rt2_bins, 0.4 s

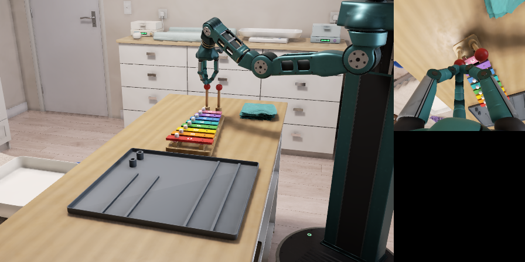R 179 -617 957, 0 -1 -100, 48 88 -1, 0, tips 0 -7 153, 6 4 152, -7 4 153. Base. Camera 1391 572 1366, -65 -67 -35, -72 70 0

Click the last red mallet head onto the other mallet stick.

0 128 127 139 128 128 128 255 128 130 128 127 128 127 129 127 128 128 128 128
